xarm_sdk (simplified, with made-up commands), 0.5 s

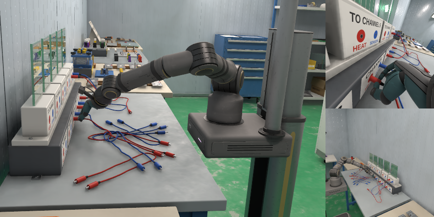R 594 -31 35, 53 -1 -85, 3 -100 3, 5, tips 17 28 90, 15 52 92, 6 38 52. Base. Camera 502 1276 439, -16 -95 -26, -99 15 5
arm.set_servo_cartesian([594.1, -31.3, 34.8, 177.9, -32.2, 2.6])
arm.set_gripper_position(48)
arm.move_thumb(17.3, 27.7, 90.4)
arm.move_index(15.0, 52.1, 91.9)
arm.move_middle(5.5, 37.6, 52.2)
base.move(0.0, 0.0, 0.0)

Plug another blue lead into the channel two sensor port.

arm.set_servo_cartesian([539.9, -40.4, 87.3, 178.6, -32.5, -18.7])
arm.set_gripper_position(123)
arm.move_thumb(15.3, 21.7, 90.4)
arm.move_index(14.0, 57.1, 91.9)
arm.move_middle(5.5, 36.3, 61.0)
